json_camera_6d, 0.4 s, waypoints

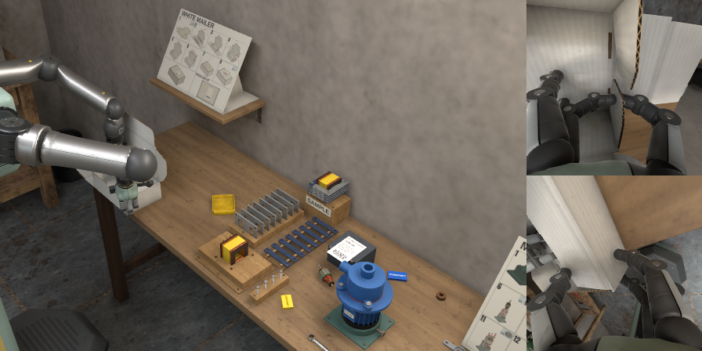R -501 100 2103, -15 52 84, 32 83 -46, 96, tips 0 -74 141, 23 9 146, 0 40 147, -23 13 148. L -595 -15 2296, -15 71 69, -65 -59 47, 0, tips 0 13 129, 23 -78 145, 0 -4 130, -23 -78 145. Base. Camera 2160, 2 -81 -58
{"right": {"position": [-0.501, 0.100, 2.103], "rotation": [0.934, -0.203, 0.293, 0.323, 0.829, -0.457], "gripper": 0.096, "thumb": [0.000, -0.074, 0.141], "index": [0.023, 0.009, 0.146], "middle": [0.000, 0.040, 0.147], "ring": [-0.023, 0.013, 0.148]}, "left": {"position": [-0.595, -0.015, 2.296], "rotation": [-0.745, 0.378, -0.550, -0.651, -0.593, 0.474], "gripper": 0.000, "thumb": [0.000, 0.013, 0.129], "index": [0.023, -0.078, 0.145], "middle": [0.000, -0.004, 0.130], "ring": [-0.023, -0.078, 0.145]}, "base": [0.000, 0.000, 0.000]}

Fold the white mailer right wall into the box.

{"right": {"position": [-0.497, 0.109, 2.104], "rotation": [0.783, -0.345, 0.518, 0.592, 0.671, -0.447], "gripper": 0.050, "thumb": [0.000, -0.028, 0.144], "index": [0.023, 0.011, 0.147], "middle": [0.000, 0.039, 0.147], "ring": [-0.023, 0.007, 0.146]}, "left": {"position": [-0.598, -0.008, 2.300], "rotation": [-0.751, 0.367, -0.549, -0.639, -0.614, 0.464], "gripper": 0.000, "thumb": [0.000, 0.005, 0.125], "index": [0.023, -0.079, 0.145], "middle": [0.000, 0.009, 0.122], "ring": [-0.023, -0.077, 0.145]}, "base": [0.000, 0.000, 0.000]}
